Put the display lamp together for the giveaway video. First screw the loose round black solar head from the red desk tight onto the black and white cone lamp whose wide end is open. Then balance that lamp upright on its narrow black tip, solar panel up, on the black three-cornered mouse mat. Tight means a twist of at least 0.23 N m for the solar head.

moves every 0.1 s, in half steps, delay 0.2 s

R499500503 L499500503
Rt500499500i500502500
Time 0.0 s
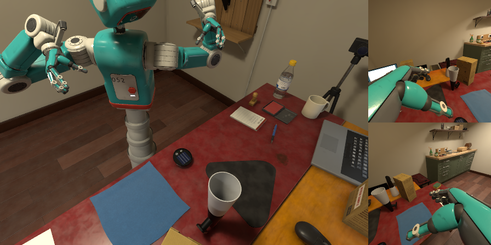C543 R431570364579558481473505404063t510492581i514570582m503570583r492570580l481569568e369584388 L518561406463565434424519562064t510508581i514431582m503430583r492430580l481431568e528592452

Rt500495498i500507497m500504498r500502499
R499498503t499489494i500513493m500510495r500507496l500504498 L499498503
Rt499486491i500514491m500515491r500511494l499508494
Rt500488490i500512490m500512491r500515490l498513489
Rm500509493l499510490
Ri500504495r500507494
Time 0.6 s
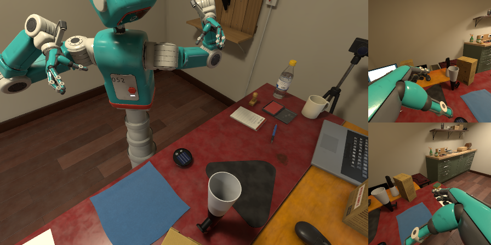C543 R431569364579558481473505404063t509480575i514581576m503582576r492579576l481574564e369584388 L518561406463565434424519562064t510508581i514431582m503430583r492430580l481431568e528592452

hold
Rl499502497
Lt500501500i500498500
Lt500505498i500493497m500496498r500498499
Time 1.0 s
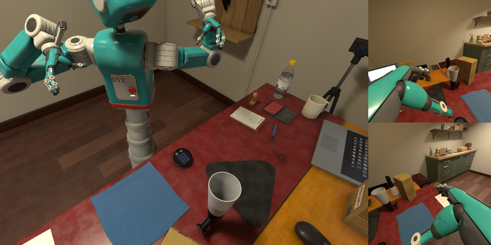C543 R431569364579558481473505404063t510476569i514587570m502588571r492588568l480580558e369584388 L518561406463565434424519562064t510508581i514430582m503430583r492430580l481431568e528592452

Rl499502497 Lt500511494i500488493m500490494r500493496l500496498
Lt499514491i500482488m500487492r500487492l499492494
Rl499502497 Lt500512490i500489491m500488492r500486491l498488490
Li500492493m500491493r500491494l498489489
Li500496496r500494495
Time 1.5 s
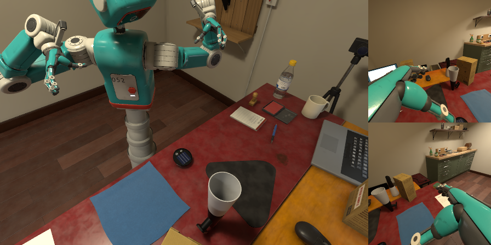C543 R431569364579558481473505404063t510476569i514587570m502588571r492588568l480581557e369584388 L518561406463565434424519562064t509520575i514417575m503419576r492420575l481426564e528592452

Li500498498m500497498l500496495
Ll500498497
R501500497498498501500 L493500494506502498500i500501500
R503502492494494502500 L486500482514504496500
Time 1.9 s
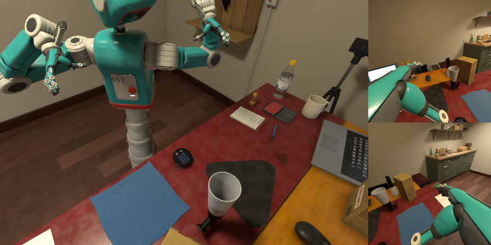C543 R431569364579558481473505404063t510476569i514587570m502588571r492588568l480582556e369584388 L518561406463565434424519562064t510524569i514412570m503412571r492412568l480418555e528592452

R506504484492490506500 L480498469521508493500
R508506479490486507500 L476500458529510492500
R511508476490484507500 L471504452534512492500e510430493
R511508476488486507500 L468508451534514492500
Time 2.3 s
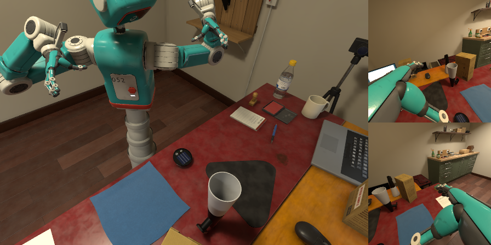C543 R432570361579559482478501402063t510476569i514587570m502588571r492588568l480582555e370586387 L515561401463574444427514567064t510524569i514413570m503412571r492412568l480418556e531584450

R509506476488486507500 L468512451532514493500
R511506476489484509500 L468516446532514493500
R511506476489484509500 L467526442532514493500
R511506476488486507500 L466534441533516495500
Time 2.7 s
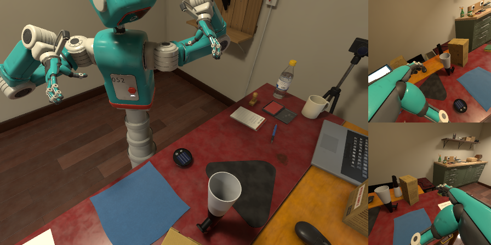C543 R435572355577562486489492401063t510476569i514587570m502588571r492588568l479582555e372589386 L509564390463587468435500576064t510524569i514413570m503412571r492412568l480418556e533569444

R509506476488486507500 L464546441533516495500
R509508476488484507500 L463556440531518496500
R509506476488484507500l500501499 L465568439529518496500
R511506476488484507500 L468578440527520497500
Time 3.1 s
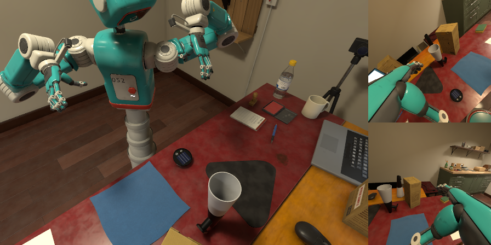C543 R437574350574566490501483402063t510476569i514587570m502588571r492588568l479582555e374591385 L501572377465593494444484581064t510524569i514413570m503412571r492412568l480418555e534558430

R511506476488484507500 L471588447523522499500
R512506477488486507500 L477594456517522499500
R510506478488486507500 L483598466512522497500
R510506478488484507500 L490602476506524498500
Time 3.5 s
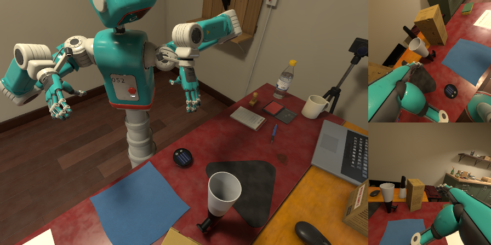C543 R440576344572569492514475404063t510476569i514587570m502588571r492588568l479583554e377592382 L495590365467593518456468584064t510524569i514413570m503412571r492412568l480418555e532552415

R511506476488484507500 L498604486499526498500
R511506476489486509500 L507604497495526498500
R511506476491486508500 L515604511489526496500
R512506477488484507500 L520602522485526496500
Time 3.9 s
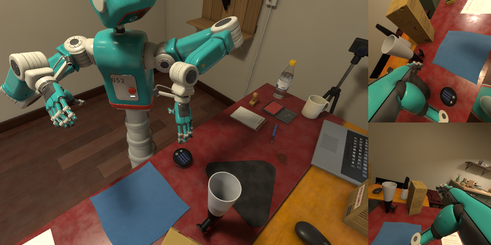C543 R443577338568573494527468409063t510476569i514587570m502588571r492588568l479583554e380592380 L494612360473592526472466590064t510525569i514413570m503412571r492412568l480418555e533557405

R510506478488484507500 L526596530481526495500
R509506476488486507500 L531594537478528494500
R509506481490488507500 L529582538477526492500
R508506483492488506500 L524566535480520493500
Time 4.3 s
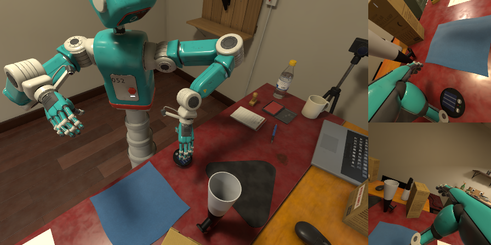C543 R445579332564577495540462417063t510476569i514587570m502588571r492588568l479583554e384591378 L499636365480596519492479597064t510525569i514413570m503412571r492412568l480418555e538572409

R502502490 L515540526487512495500
R499500498498498501500 L506516513
L502502506
hold
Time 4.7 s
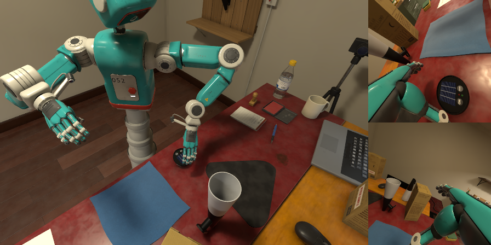C543 R447580329562579496546460421063t510476569i514587570m502588571r492588568l479583554e386591376 L503646369485598511501489599064t510524569i514413570m503412571r492412568l480418555e539576411

hold
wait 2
R498498505 L499496507
R496498506
hold
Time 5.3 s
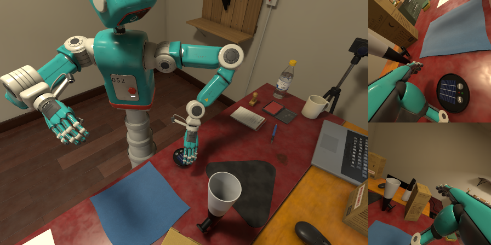C543 R447580329562579496546460421063t510476569i514587570m502588571r492588568l479583554e386591376 L503646369485598511500489599064t510524569i514413570m503412571r492412568l480418555e539575411

R497498503
hold
L498502505500502500500t500498503i500505504m500506504r500505504l501504504
L495518509500504500500t500496504
L490536513498506501500t500496504i500505504m500505504r500505504
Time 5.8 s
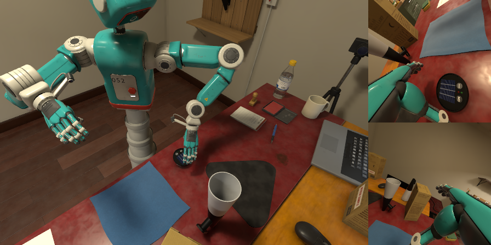C543 R446580329562579496546460421063t510476569i514587570m502588571r492588568l479583554e386591377 L503646370485598511501489599064t510524570i514414571m503413572r492413569l480419557e539575411

L489548515498506501500i500503502m500503502r500503502
L491550515498506501500
L493542514t500499501
L494530511500502500500t500493503i500506503m500503501
